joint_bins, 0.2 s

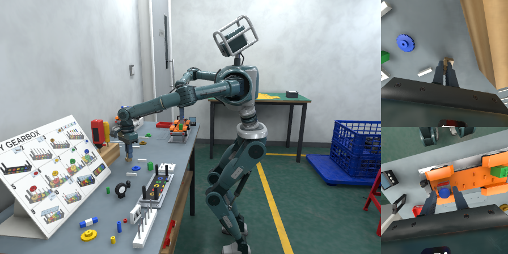R joints 96 28 -101 114 -88 80 85, 375 -63 914, -1 0 -100, -1 100 0, 39. L joints 87 48 -109 54 -80 72 57, 560 439 833, 0 1 -100, 78 -63 -1, 7. Torso joints 372. Base. Camera 119 1523 1298, 12 -95 -27, -99 -12 -1

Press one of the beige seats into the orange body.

135 132 134 132 136 134 120 90 139 134 128 144 125 136 135 0 128 128 128 128
